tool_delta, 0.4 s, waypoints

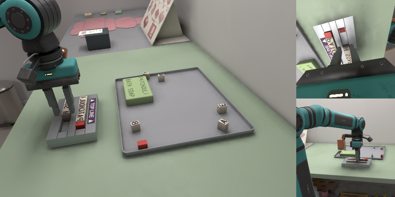R -232 295 455, 0 100 1, -98 0 -17, 26. Camera 349, -4 52 85, 100 8 0

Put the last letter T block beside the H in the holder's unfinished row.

R397374480500501531500
